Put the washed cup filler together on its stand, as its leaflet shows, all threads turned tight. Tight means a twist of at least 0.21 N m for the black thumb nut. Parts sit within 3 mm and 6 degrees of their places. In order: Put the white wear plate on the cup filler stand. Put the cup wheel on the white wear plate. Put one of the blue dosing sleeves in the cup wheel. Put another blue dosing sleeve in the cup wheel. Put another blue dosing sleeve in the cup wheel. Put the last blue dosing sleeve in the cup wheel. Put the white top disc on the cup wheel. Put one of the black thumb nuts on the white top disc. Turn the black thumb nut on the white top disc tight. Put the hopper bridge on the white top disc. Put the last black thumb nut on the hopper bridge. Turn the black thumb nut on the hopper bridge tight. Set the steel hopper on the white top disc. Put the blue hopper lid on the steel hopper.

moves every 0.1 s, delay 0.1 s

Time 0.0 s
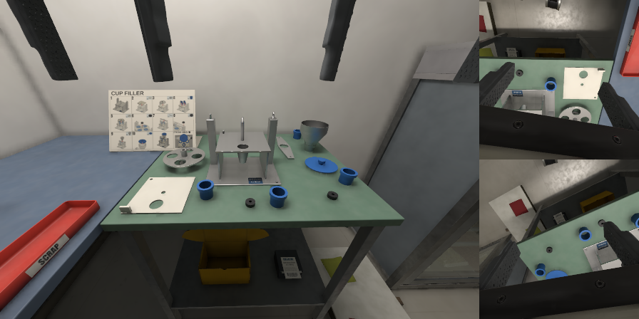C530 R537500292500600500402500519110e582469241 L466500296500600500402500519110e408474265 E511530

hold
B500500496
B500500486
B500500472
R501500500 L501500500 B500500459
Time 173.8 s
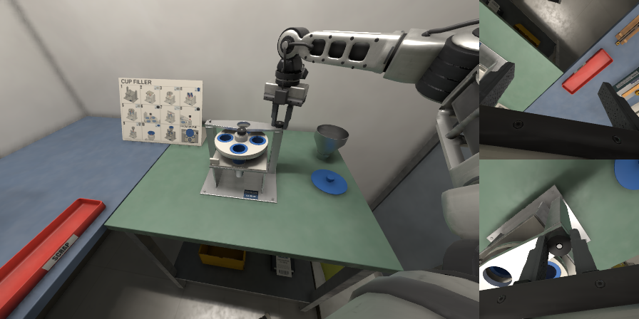C540 R532560366500600501581500441029e582508314 L434496269500600500407500463110e401470211 E478540

R499500497500557501500
R499500497500553501500
R500500498499535500500
R501500498499514500500
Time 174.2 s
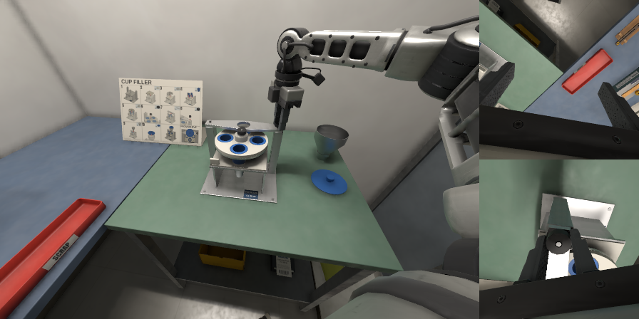C540 R532560366500600501514501401029e582507314 L434496269500600500407500463110e401470211 E478540

hold
hold
hold
R501500498500510500500
R501500498500518500500
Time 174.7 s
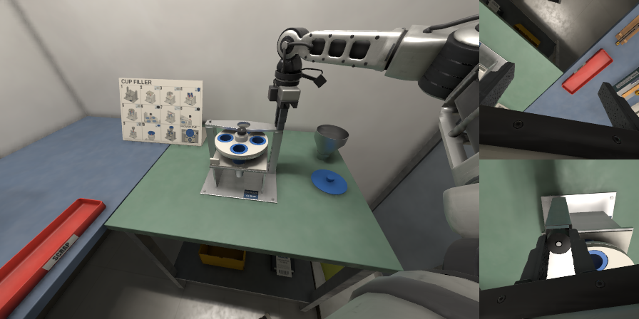C540 R531560366500600500502500400027e582507314 L434496269500600500407500463110e401470211 E478540

R502500498499515500500
hold
R502500498499504500500
hold
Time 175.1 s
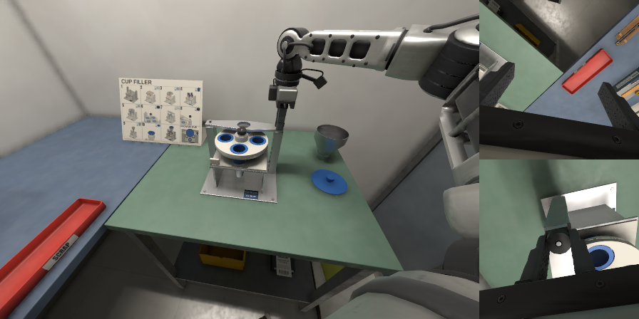C540 R531560366500600501487501401027e582507314 L434496269500600500407500463110e401470211 E478540

hold
hold
R502500498499502500511
hold
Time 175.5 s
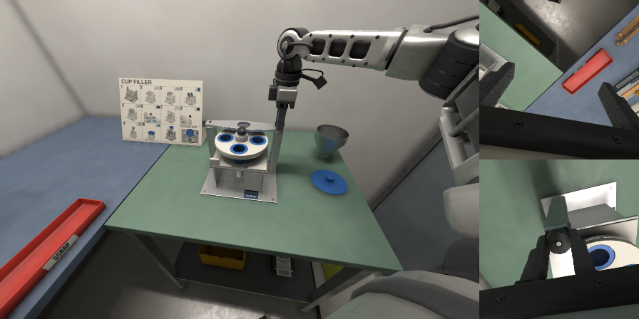C540 R531560366500600500486500401030e582507314 L434496269500600500407500463110e401470211 E478540

R500500499500501500500
hold
hold
hold
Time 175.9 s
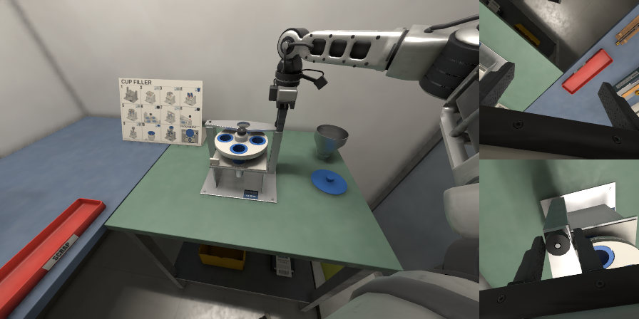C540 R532560366500600500484500401038e582507314 L434496269500600500407500463110e401470211 E478540

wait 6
R501486500
R503473500500497500500
R512470504500485498500
R522479507500473495492e500492496
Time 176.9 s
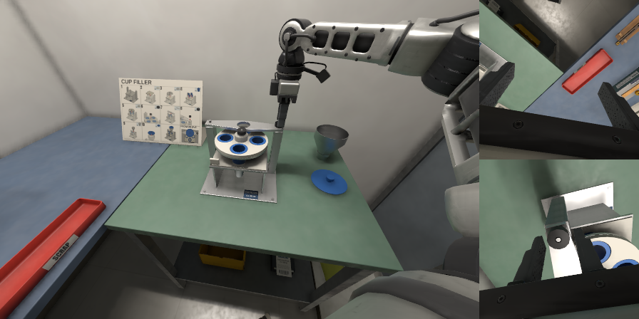C540 R532555366500600500486500401038e582505313 L434496269500600500407500463110e401470211 E478540

R529494510501465494500e505497496
R532508511502462493500
R533515512502461493500
R532516512503460494500
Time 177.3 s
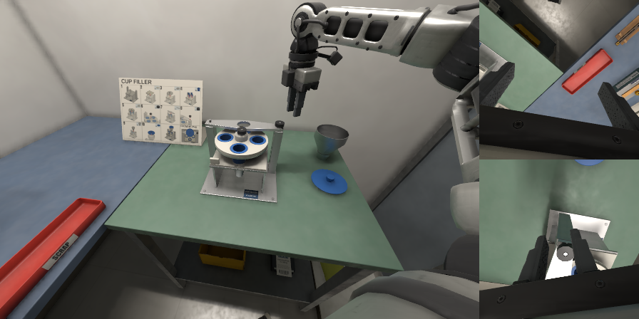C540 R543551370507600503532501405030e584504312 L434495269500600500407500463110e401470211 E478540

R531516513504460495500
R530516512505460495500
R530516512506461496500
R530516513506461497500
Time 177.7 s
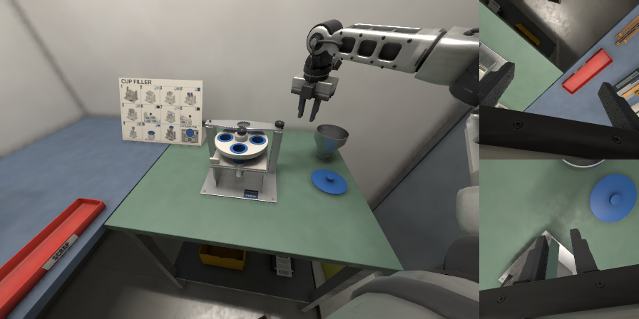C540 R557558375510598514579500439030e593509308 L434495269500600500407500463110e401470211 E478540

R529515513506460498500
R528515512507460499500e522513483
R527516511507461500500
R526517511507463500500
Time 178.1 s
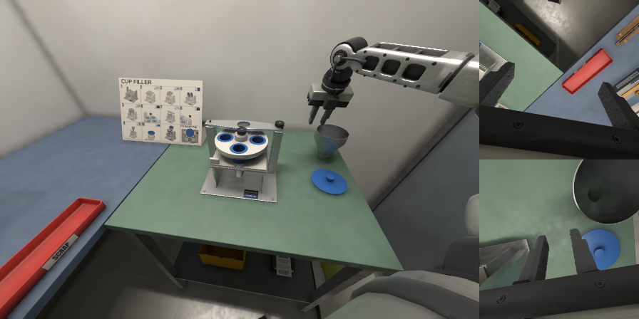C540 R569564380501596527600501493030e602516302 L434496269500600500407500463110e401470211 E478540

R520520508505472500500
R512521505503483500500
R505513502502492500500
hold
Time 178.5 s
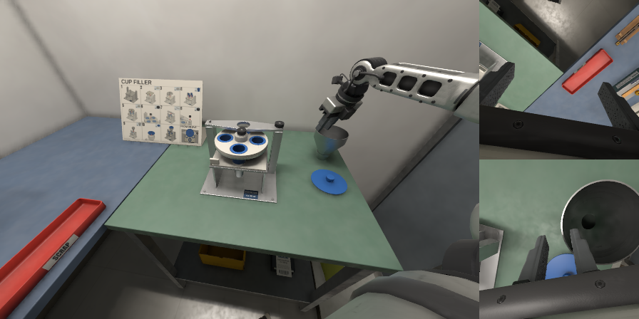C540 R578573384489594531594500534030e607521298 L434496269500600500407500463110e401470211 E478540

R500500500
R500500500500500500500
hold
R500502500
R499508502
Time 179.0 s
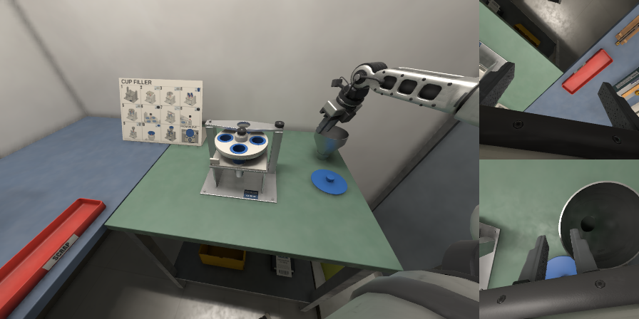C540 R578574384488594532593500536030e607522297 L434496269500600500407500463110e401470211 E478540

R499514504499499500500
R500517504
R500517502
R500511500
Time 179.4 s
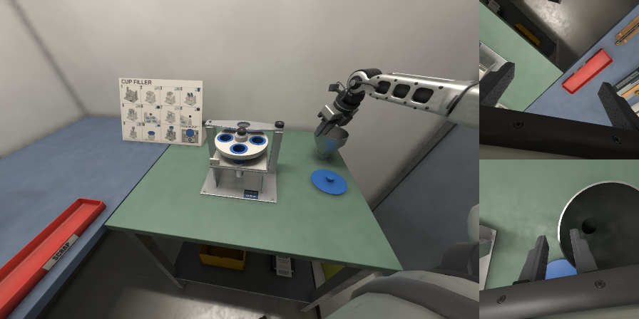C540 R578579385487594531593500537030e606522299 L434496269500600500407500463110e401470211 E478540

hold
hold
R500499500500500500470
hold
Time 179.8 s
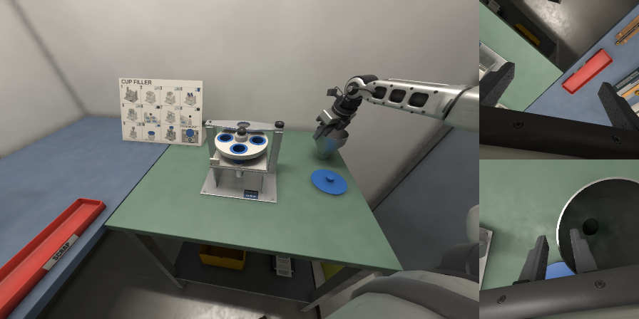C540 R578582385487594531593500537030e606523299 L434496269500600500407500463110e401470211 E478540

hold
hold
hold
hold
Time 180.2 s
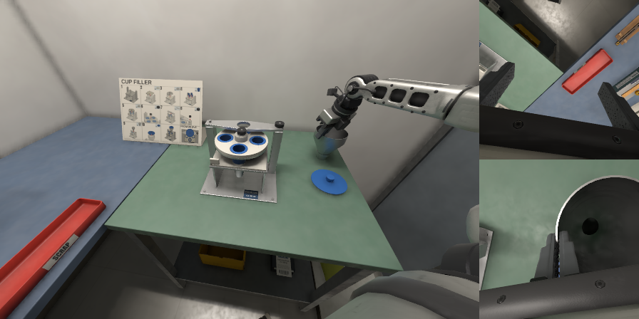C540 R578582385487594531593500537004e606523299 L434496269500600500407500463110e401470211 E478540

R497488499
R493474497500498500500
R483462495501496500500
R473458491501493500500
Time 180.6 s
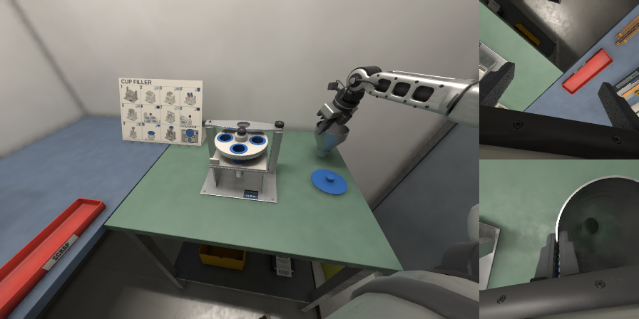C540 R576575384486594531592501539004e606522299 L434496269500600500407500463110e401470211 E478540

R466458489500492500500e495484502
R463460488500491500500
R463460488500491500500
R463461488500491500500
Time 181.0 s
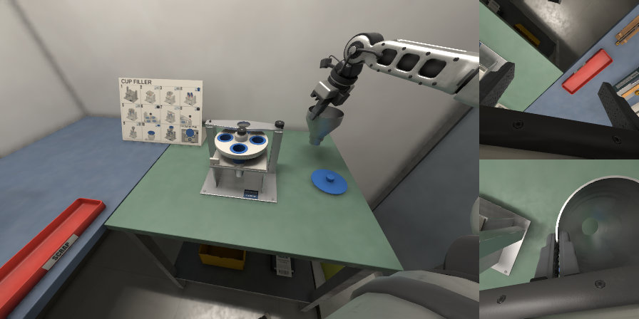C540 R561557379483594529587501549004e605516300 L434495269500600500407500463110e401470211 E478540

R462461488500491500500
R462462488501490499500
R462461488501490500500
R463461487500491500500
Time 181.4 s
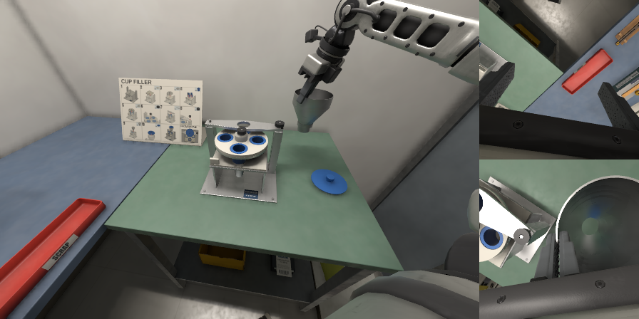C540 R545541374479594527579500561004e599510303 L434495269500600500407500463110e401470211 E478540

R463461487500491500500
R462463487500491500500
R458470486501490500500e475478507
R453478485501488500500
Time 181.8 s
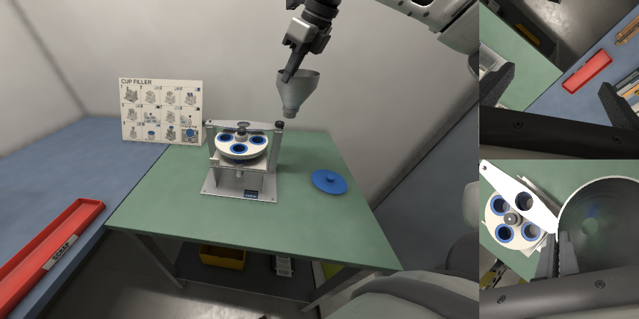C540 R529525369475594523570501571004e590501307 L434495269500600500407500463110e401470211 E478540

R450488484501488500500
R449497483500488500500
R449505483500488500500
R453510485500488500500
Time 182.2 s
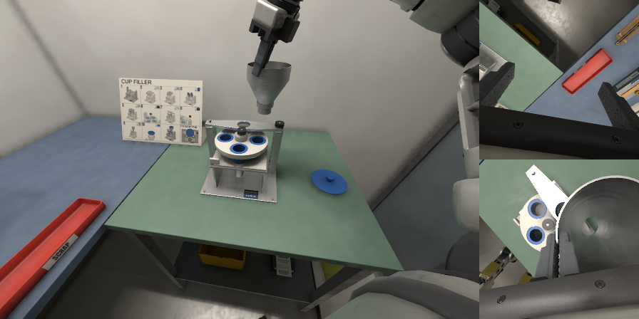C540 R508521362472594519556501583004e579495311 L434496269500600500407500463110e401470211 E478540

R468516489501492500500
R484519494501496500500e496503503
R495513498e500501501
hold
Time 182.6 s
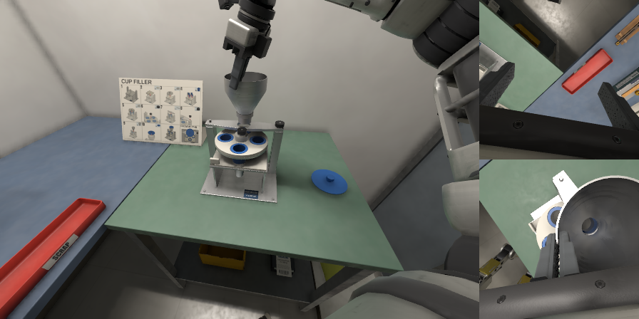C540 R496528358470594516548500588004e572496314 L434495269500600500407500463110e401470211 E478540

hold
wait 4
R501499500
hold
hold
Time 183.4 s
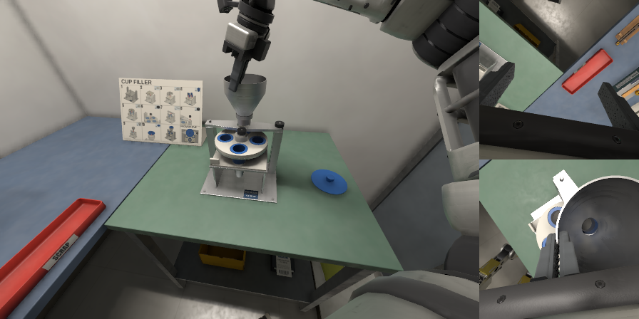C540 R496529358470594516548500588004e572496314 L434496269500600500407500463110e401470211 E478540

hold
R503498498503500504500
R506497497505500508500
R510499496507500511500
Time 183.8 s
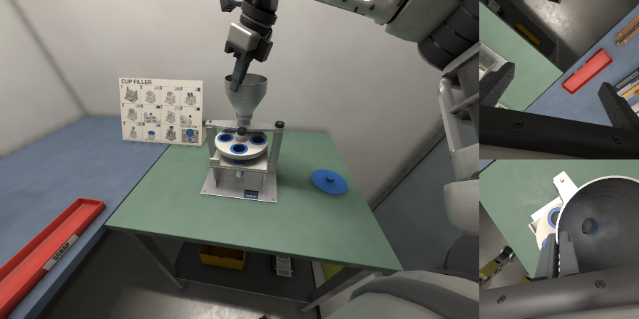C540 R497528357466592518548500588004e574497313 L434496269500600500407500463110e401470211 E478540

R511503495506500511500
R507505496504500507500
R503506499
R501505499
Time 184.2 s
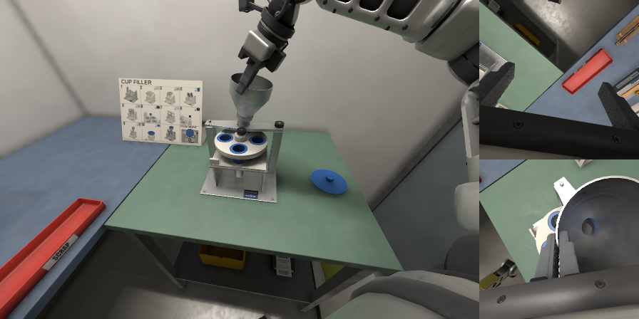C540 R500530356455586525548500588004e586502310 L434496269500600500407500463110e401470211 E478540

R501504499499500499500
R498501501498500496500
R494501503496500492500
R491502504495500489500
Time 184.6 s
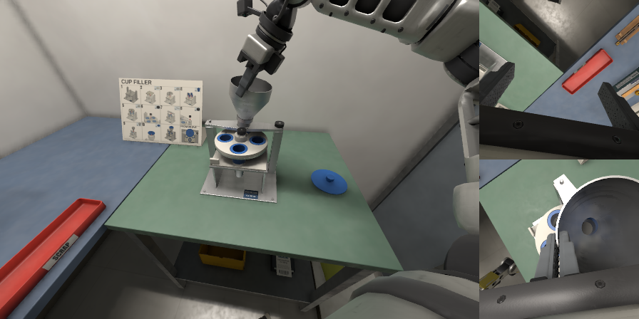C540 R499531356458588523547500588004e585502310 L434496269500600500407500463110e401470211 E478540

R491502505495500490500
R492502504496500492500
R494502503497500494500
hold
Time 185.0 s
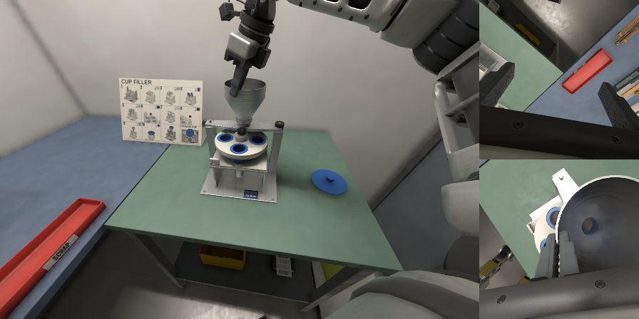C540 R495532358470594516547500588004e574498314 L434496269500600500407500463110e401470211 E478540

hold
hold
R500498500
R500501500500501499500
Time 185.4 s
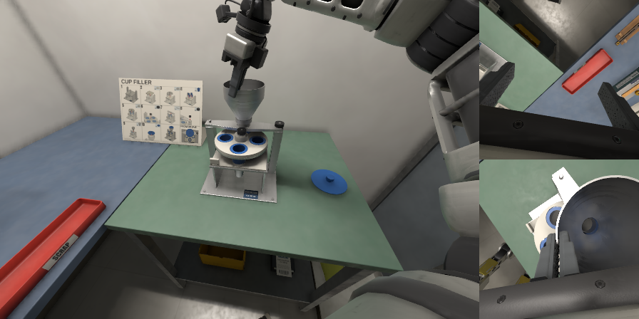C540 R495532358471594515547500588004e571498315 L434496269500600500407500463110e401470211 E478540

R500507500
R500512500
R501508500
hold
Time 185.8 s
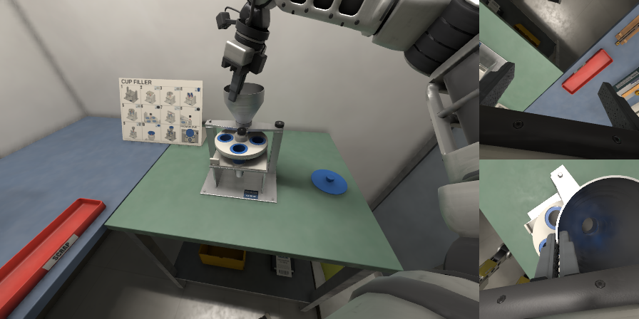C540 R495536358472595515548500588004e572499315 L434496269500600500407500463110e401470211 E478540

hold
R500500500500500500522
hold
hold
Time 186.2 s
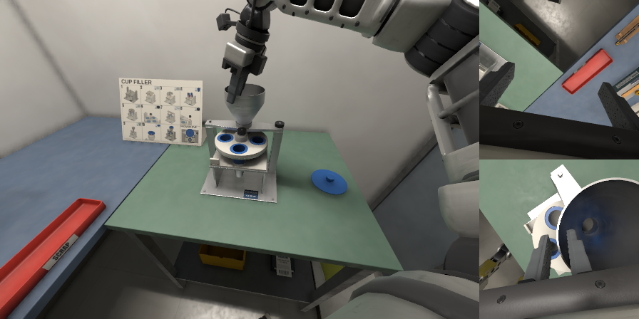C540 R495536358471595516548500588026e572499315 L434496269500600500407500463110e401470211 E478540

hold
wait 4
R501487500
R505475499500500500524
R520471498500503501500
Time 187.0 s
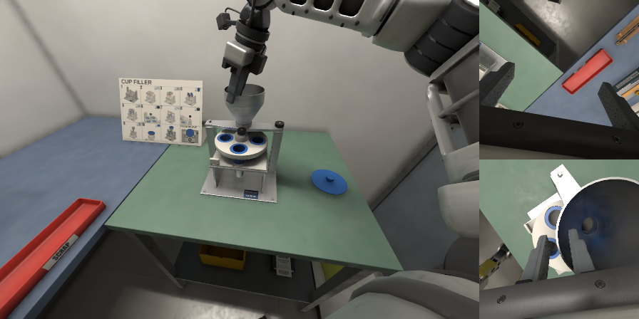C540 R495534359472595515548500588026e572498315 L434496269500600500407500463110e401470211 E478540

R536478497501505501500e526495487
R547494497501507501500e538503484
R550510497501507501500e543514484
R547524497500507501500e543522484
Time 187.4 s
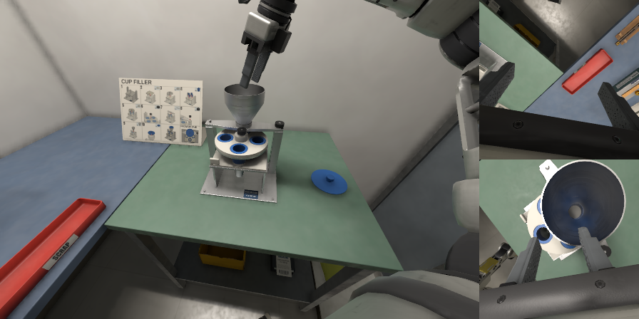C540 R508525357471594518553500585050e581497310 L434496269500600500407500463110e401470211 E478540

R544532497500506501500e539525483
R540536498501506501500
R538538498501505501500
R538539497500505501500
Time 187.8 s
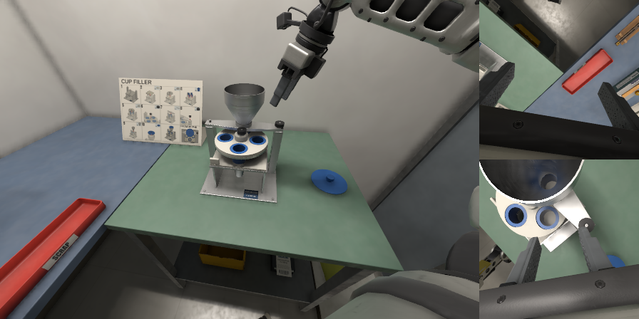C540 R527538356471593523561500579050e599507303 L434495269500600500407500463110e401470211 E478540

R538539497500505501500
R538539497501506500500
R537539498501506500500
R537539498501505501500
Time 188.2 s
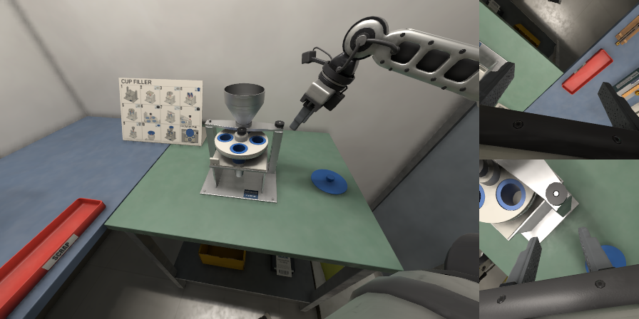C540 R544554355472592526567500574050e611520293 L434495269500600500407500463110e401470211 E478540

R538539497501505501500
R538539497501505501500
R538539497501506501500
R538539498501506500500
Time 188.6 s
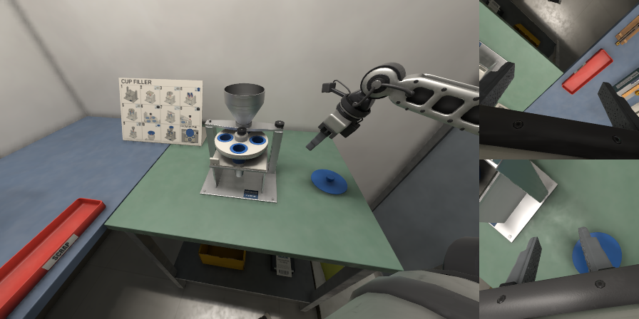C540 R560571354472592529573500569050e618530281 L434495269500600500407500463110e401470211 E478540

R538538498501505500500e507517475
R537539498501505501500e505515479
R533538498501505501500
R524534497500504500500
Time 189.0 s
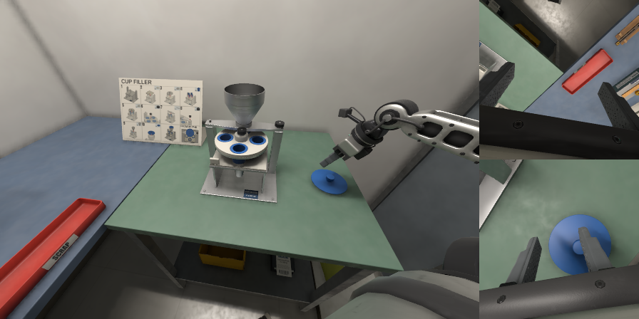C540 R576588353474591533578500563050e622536270 L434495269500600500407500463110e401470211 E478540

R513526499
R505514500
hold
hold
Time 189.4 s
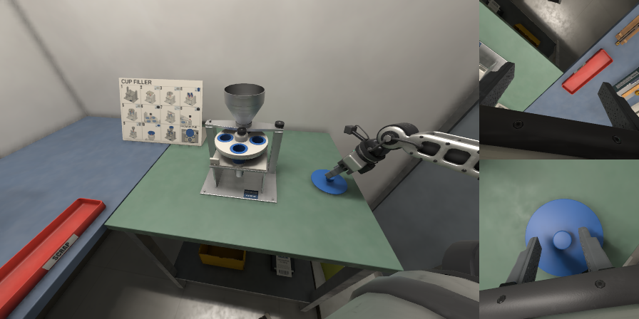C540 R583599352475591533580500560050e622537267 L434496269500600500407500463110e401470211 E478540

hold
R500500500
hold
R500504501
R500511502501501501500
R500517502e499493507
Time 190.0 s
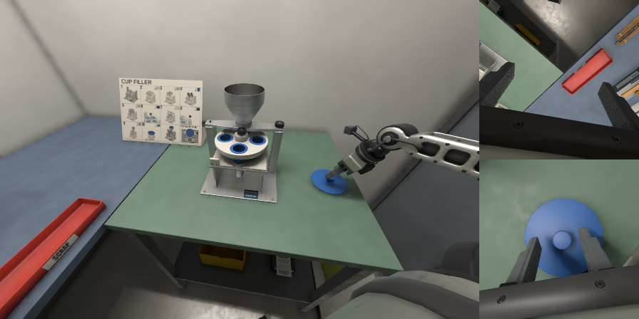C540 R583600352475591534580500560050e622537268 L434496269500600500407500463110e401470211 E478540

R500518502e499490508
R500514501
hold
hold
